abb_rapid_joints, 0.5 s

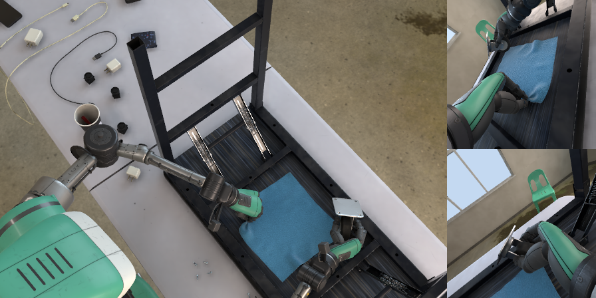R joints 56 33 -35 71 25 -24 97, 792 -229 817, 63 67 -39, 73 -68 0, 32, tips 14 22 124, 18 69 125, 4 69 125, -13 68 122, -28 64 109. L joints 90 28 -85 92 63 -54 23, 583 -34 771, 0 0 -100, -70 71 0, 0, tips 14 -39 125, 21 -52 126, 3 -51 126, -13 -47 122, -28 -49 109. Torso joints 144. Camera 247 -386 2340, 24 33 -91, 79 -61 -2
T_ROB_R: MoveAbsJ [55.7,32.8,-34.7,71.3,25.1,-24.1,97.1], vmax, fine, tool0;
T_ROB_R: g_MoveTo 31.8;
T_ROB_R: Set_thumb [13.7,22.0,124.1];
T_ROB_R: Set_index [18.3,68.9,125.3];
T_ROB_R: Set_middle [3.9,68.8,125.0];
T_ROB_R: Set_ring [-13.1,68.4,121.6];
T_ROB_R: Set_little [-27.8,64.2,109.0];
T_ROB_L: MoveAbsJ [89.9,27.6,-84.6,91.6,62.8,-53.8,22.8], vmax, fine, tool0;
T_ROB_L: g_MoveTo 0.0;
T_ROB_L: Set_thumb [14.4,-38.9,125.3];
T_ROB_L: Set_index [21.4,-51.8,126.1];
T_ROB_L: Set_middle [2.6,-51.2,125.7];
T_ROB_L: Set_ring [-12.6,-47.0,121.8];
T_ROB_L: Set_little [-27.9,-48.6,109.2];
Set_torso [144.2];

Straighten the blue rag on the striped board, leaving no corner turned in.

T_ROB_R: MoveAbsJ [55.7,32.8,-34.6,71.4,25.1,-24.1,97.1], vmax, fine, tool0;
T_ROB_R: g_MoveTo 16.8;
T_ROB_R: Set_thumb [16.5,69.1,102.1];
T_ROB_R: Set_index [19.7,40.6,114.5];
T_ROB_R: Set_middle [4.8,53.8,119.2];
T_ROB_R: Set_ring [-11.7,60.1,119.2];
T_ROB_R: Set_little [-27.0,64.3,109.0];
T_ROB_L: MoveAbsJ [92.0,25.6,-82.9,89.5,65.4,-56.6,21.6], vmax, fine, tool0;
T_ROB_L: Set_thumb [22.9,-89.0,92.7];
T_ROB_L: Set_index [17.8,-22.1,110.2];
T_ROB_L: Set_middle [5.6,-35.6,117.0];
T_ROB_L: Set_ring [-12.6,-46.9,121.8];
T_ROB_L: Set_little [-27.8,-49.4,109.2];
